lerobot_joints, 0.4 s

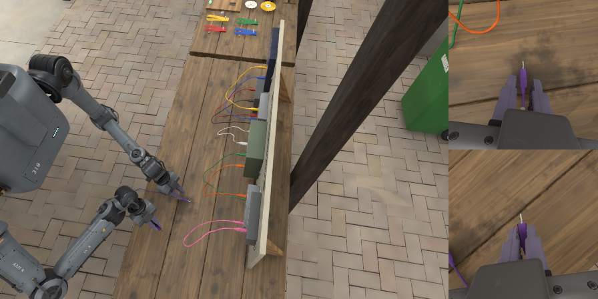R joints 22 30 -71 112 10 -96 90, 398 -114 89, 43 -26 -86, -51 -86 0, 11. L joints 0 11 -36 102 3 -68 18, 459 46 59, 47 -16 -87, -31 -95 0, 20. Torso joints 544. Base. Camera 724 -323 1242, -8 47 -88, 99 16 0
{"right_j1.pos": 22.2, "right_j2.pos": 30.5, "right_j3.pos": -70.8, "right_j4.pos": 112.4, "right_j5.pos": 9.6, "right_j6.pos": -96.4, "right_j7.pos": 90.2, "right_grip.pos": 12, "left_j1.pos": 0.5, "left_j2.pos": 10.9, "left_j3.pos": -36.0, "left_j4.pos": 102.5, "left_j5.pos": 2.5, "left_j6.pos": -68.1, "left_j7.pos": 18.2, "left_grip.pos": 22, "t1.pos": 543.8, "forward.pos": 0.0, "left.pos": 0.0, "turn_left.pos": 0.0}

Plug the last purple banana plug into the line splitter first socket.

{"right_j1.pos": 22.1, "right_j2.pos": 30.6, "right_j3.pos": -70.7, "right_j4.pos": 112.4, "right_j5.pos": 9.6, "right_j6.pos": -96.3, "right_j7.pos": 90.1, "right_grip.pos": 0, "left_j1.pos": 5.4, "left_j2.pos": 11.5, "left_j3.pos": -45.3, "left_j4.pos": 94.5, "left_j5.pos": 15.7, "left_j6.pos": -65.7, "left_j7.pos": 23.5, "left_grip.pos": 22, "t1.pos": 543.8, "forward.pos": 0.0, "left.pos": 0.0, "turn_left.pos": 0.0}
